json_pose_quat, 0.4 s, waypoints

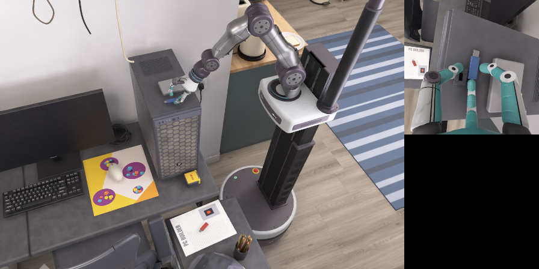R 512 -110 578, 57 -14 -81, -28 -96 -3, 33, tips 0 -23 123, 19 11 123, -20 12 123. Camera 808 846 1584, -25 -57 -78, -93 36 4
{"arm": {"position": [0.512, -0.110, 0.578], "rotation": [0.029, 0.941, -0.141, 0.306], "gripper": 0.033, "thumb": [0.000, -0.023, 0.123], "index": [0.019, 0.011, 0.123], "middle": [-0.020, 0.012, 0.123]}}

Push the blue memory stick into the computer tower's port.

{"arm": {"position": [0.538, -0.110, 0.578], "rotation": [0.033, 0.941, -0.142, 0.305], "gripper": 0.032, "thumb": [0.000, -0.024, 0.123], "middle": [-0.021, 0.012, 0.124]}}
